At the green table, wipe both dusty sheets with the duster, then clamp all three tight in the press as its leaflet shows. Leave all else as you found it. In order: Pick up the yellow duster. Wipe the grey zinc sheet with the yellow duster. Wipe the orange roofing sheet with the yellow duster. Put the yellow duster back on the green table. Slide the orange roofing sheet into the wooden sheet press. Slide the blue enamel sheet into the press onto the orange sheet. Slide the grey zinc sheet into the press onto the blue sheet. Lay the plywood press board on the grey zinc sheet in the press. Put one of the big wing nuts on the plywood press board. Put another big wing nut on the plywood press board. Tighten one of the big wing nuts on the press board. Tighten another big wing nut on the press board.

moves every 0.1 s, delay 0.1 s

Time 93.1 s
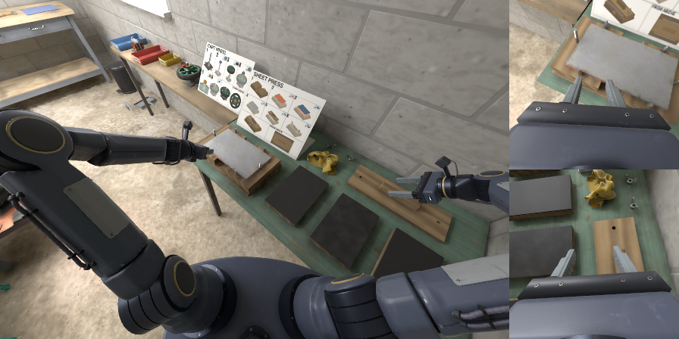C553 R632648340452575546570500572070e622563258 L452648386526571566593500463044e416552296

R543510503500499500500
R546516504
R537524504500499500500
R526527502501499500500
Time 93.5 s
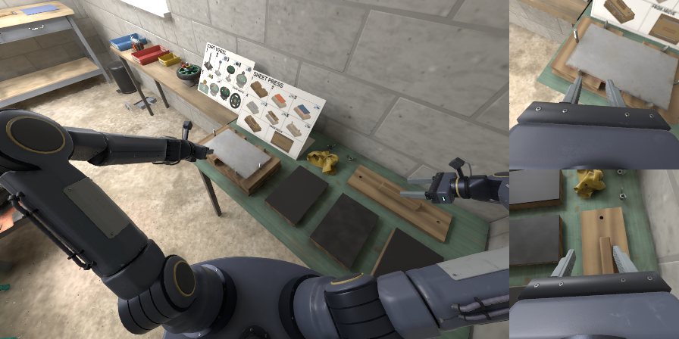C553 R648652342451575546569500573070e629574263 L452648386526571566593500463044e416552296

R512518500
R504505499
hold
hold
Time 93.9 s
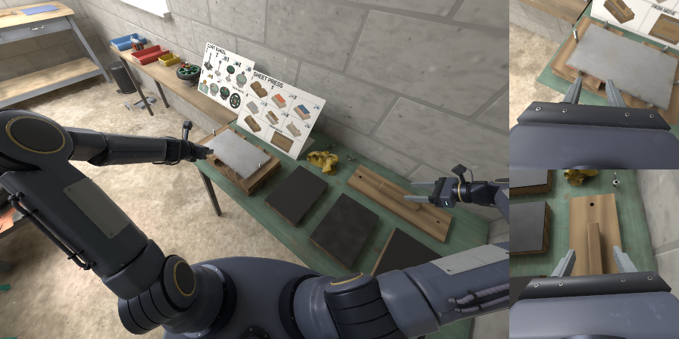C553 R655660342451574546568500573070e632583266 L452648386526571566593500463044e416552295

hold
hold
R498499500
hold
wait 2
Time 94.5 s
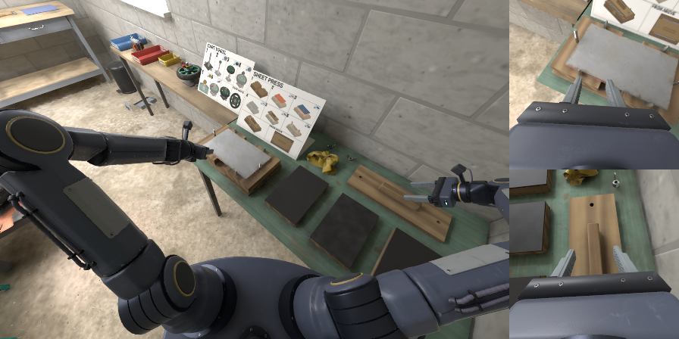C553 R655660342451574546568500573070e632583266 L452648386526571566593500463044e416552296

R495507502
R492515506499500500500
R492522506
R495524504
